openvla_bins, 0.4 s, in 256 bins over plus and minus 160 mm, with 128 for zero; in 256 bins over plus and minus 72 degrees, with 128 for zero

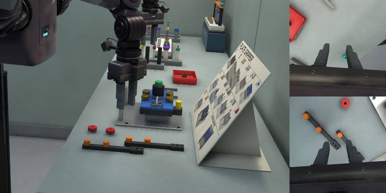R -52 17 1199, -6 95 32, 62 -21 76, 36. L 13 -220 1747, -6 95 32, -83 13 -55, 36. Base. Camera 525, 6 -95 -32

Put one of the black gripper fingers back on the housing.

112 183 114 131 80 112 83 128 128 128 128 128 128 84 128 128 128
